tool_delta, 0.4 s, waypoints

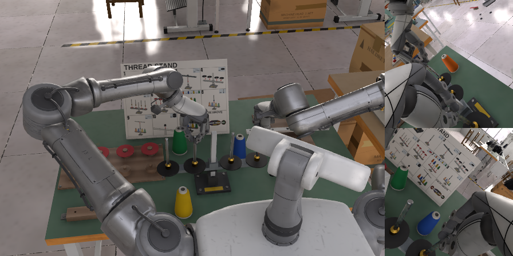R 212 806 943, -1 100 0, -25 0 97, 0, tips 18 44 134, 26 58 136, 6 56 134, -11 47 60. L -2 805 921, -1 100 1, -100 -1 5, 0, tips 17 -43 133, 26 -58 135, 7 -57 135, -11 -47 60. Base. Camera 1028, -1 64 77, 100 1 0

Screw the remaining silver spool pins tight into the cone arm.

R503501500500499603500t501510497i498493498m500496498r500500500 L498500500501501604500t501491497i499504498m500504499r500500500 B500500500
